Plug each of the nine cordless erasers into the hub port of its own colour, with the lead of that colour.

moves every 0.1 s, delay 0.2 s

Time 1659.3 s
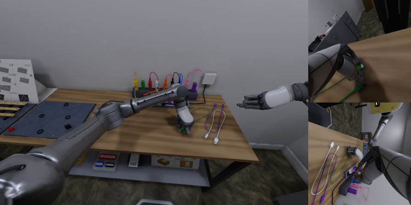C543 R603590344467567567410500456015t515528634i516573636m507547580r489544571e651531241 L538639341500600500448500585013t516470622i518429623m506454580r489456571e450593327 E504542

hold
Li499499501
Re502510500
Re503514499
Re503516500 Lt500501500
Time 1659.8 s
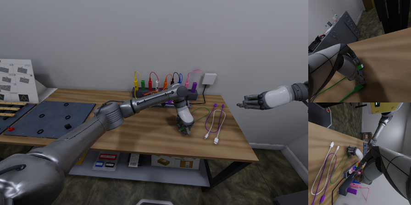C543 R603589344467567567410500456015t515528634i516573636m507547580r489544571e652532241 L538639341500600500448500585013t516470622i518429623m506454580r489456571e450593327 E504542

Re503515499
Re503518500
Re504522499
Re504525498
Re503524499
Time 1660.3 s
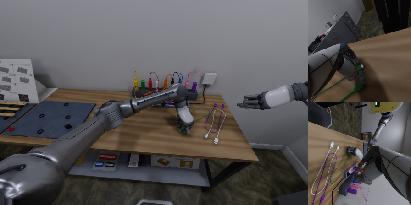C543 R603590344467567567410500456015t515528634i516573636m507547580r489544571e653539240 L538639341500600500448500585013t516471622i518428623m506454580r489456571e450593327 E504542

Re502521501
Lt500499500
hold
hold
hold
